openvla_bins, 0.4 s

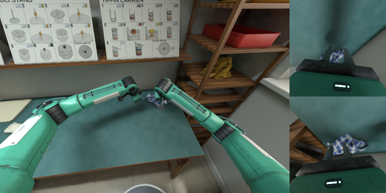R 139 33 718, 20 40 89, -98 7 19, 31. L -52 23 752, 16 44 88, -45 -77 46, 40. Base. Head 0 42. Camera 1399, 0 -74 -67

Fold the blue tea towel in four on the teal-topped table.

138 119 136 130 147 159 73 135 118 140 120 127 120 93 128 128 128 128 128
